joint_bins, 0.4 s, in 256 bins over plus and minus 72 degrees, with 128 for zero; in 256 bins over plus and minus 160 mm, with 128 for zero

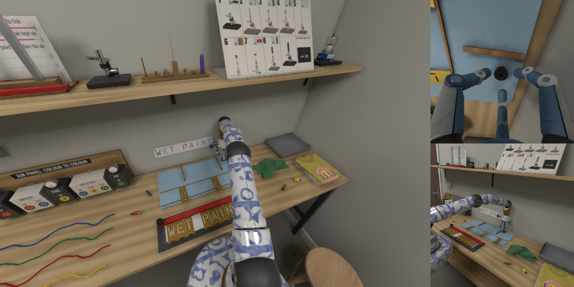R joints 18 66 5 40 -5 74 7, 675 -182 900, -1 -1 -100, 93 -37 0, 46, tips 0 -31 147, 27 16 147, -27 16 147. Torso joints 541. Base. Camera 21 121 1577, 73 -27 -62, -35 -94 0

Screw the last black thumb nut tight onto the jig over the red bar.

128 130 128 129 128 127 128 82 128 128 128 128 128 128 128 128 128 128 128 128 128
